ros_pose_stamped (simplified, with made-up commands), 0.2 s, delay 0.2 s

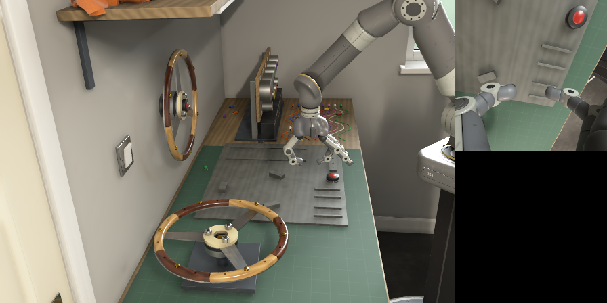R 297 -387 147, -1 1 -100, -81 58 1, 44, tips 0 -35 158, 30 124 157, 0 33 160, -30 124 157. Base. Camera 1310 634 879, -50 -75 -43, -81 58 -6
pose: {position: {x: 0.2970, y: -0.3872, z: 0.1470}, orientation: {x: 0.457, y: -0.890, z: -0.005, w: 0.001}}
gripper: {position: 0.0442}
thumb: {thumb_x: 0.0000, thumb_y: -0.0348, thumb_z: 0.1579}
index: {index_x: 0.0303, index_y: 0.1243, index_z: 0.1570}
middle: {middle_x: 0.0000, middle_y: 0.0326, middle_z: 0.1604}
ring: {ring_x: -0.0303, ring_y: 0.1244, ring_z: 0.1568}
base: {forward: 0.0000, left: 0.0000, turn_left: 0.000}

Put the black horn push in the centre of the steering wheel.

pose: {position: {x: 0.1893, y: -0.4141, z: 0.1137}, orientation: {x: 0.480, y: -0.877, z: -0.004, w: 0.005}}
gripper: {position: 0.0446}
thumb: {thumb_x: 0.0000, thumb_y: -0.0351, thumb_z: 0.1582}
index: {index_x: 0.0303, index_y: 0.1238, index_z: 0.1575}
middle: {middle_x: 0.0000, middle_y: 0.0322, middle_z: 0.1602}
ring: {ring_x: -0.0303, ring_y: 0.1240, ring_z: 0.1569}
